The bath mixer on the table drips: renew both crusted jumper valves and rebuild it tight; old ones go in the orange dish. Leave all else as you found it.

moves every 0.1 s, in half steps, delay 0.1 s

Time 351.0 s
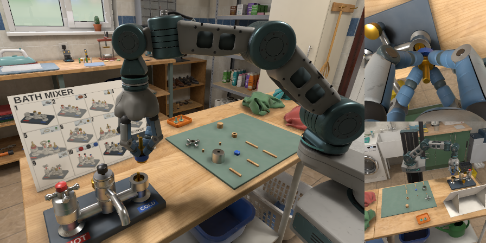C524 R474576372501600501592500460017t500482657i519500657m500518657r483500657e546511376

R495532491
R501522502500500500500
hold
Rt500521488i468500478
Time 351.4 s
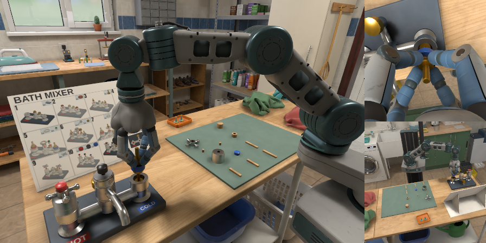C524 R474581371500600501593500462017t500482657i519500657m500518657r483500657e545513375

hold
hold
hold
R500500500
R500504500
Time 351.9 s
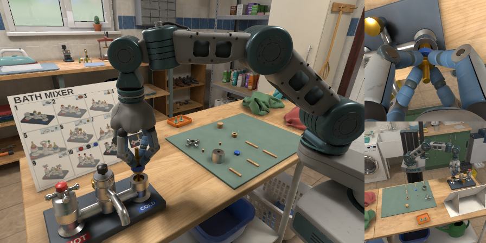C524 R474581371500600501593500462017t500482657i519500657m500518657r483500657e545513375

R500508500
R500510500
R500508500
R500508500
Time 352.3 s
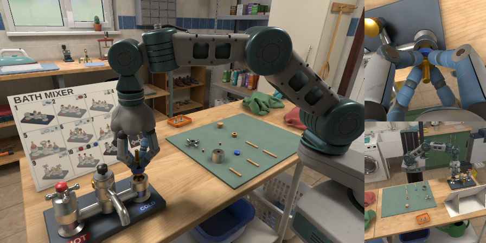C524 R473583371500600501592500462017t500482657i519500657m500518657r483500657e545513375

R500508500
R500510500
R502510499m501466476
R503510500
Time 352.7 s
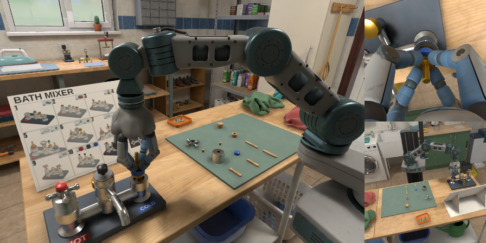C524 R473585371500600501592500462017t500482657i519500657m500518657r483500657e545514375

R501510502
R500510500
R500508500
R500504500
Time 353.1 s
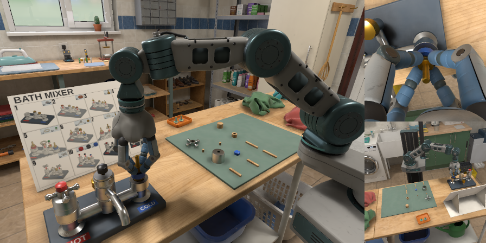C524 R473587370500600501593500462017t500482657i519500657m500518657r483500657e545514376

hold
hold
R500500500500510500500
R500500500500522500500
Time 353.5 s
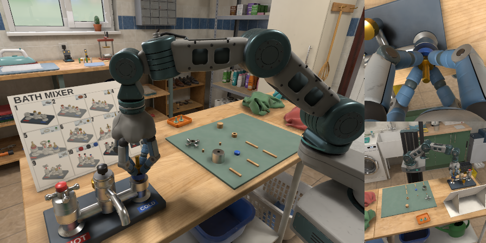C524 R474587371500600500592500462017t500482657i519500657m500518657r483500657e545514376

R500500500500542500500
R500500500500562500500
R500500500500588500500
R500500500501608502500e502502499
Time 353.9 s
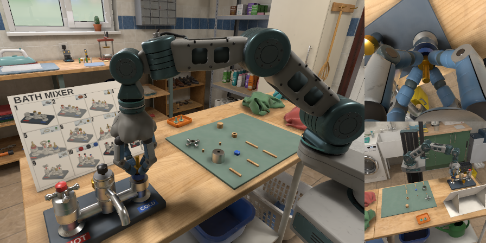C524 R473587371500600500567500425017t500482657i519500657m500518657r483500657e545514376

R500500500502618499500
R500500500500620500500
R502500499500620500500
R502500499500620500500
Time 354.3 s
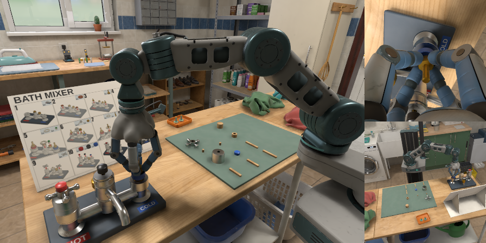C524 R473587371500600500498500400017t500482657i519500657m500518657r483500657e545514376

R502500499500622500500
R502500499500622500500
R502500499499620498500
R500500497499620498500
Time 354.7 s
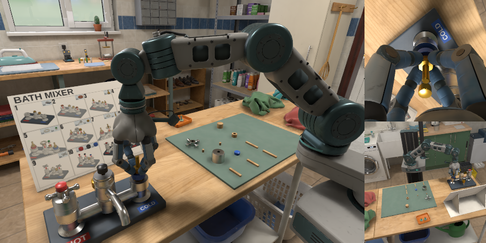C524 R473587371500600500423500437017t500482657i519500656m500518657r483500657e545512375

R500500497500620500500
R500500497500620500500
R500500497500622500500e497498497
R500500497500622500500
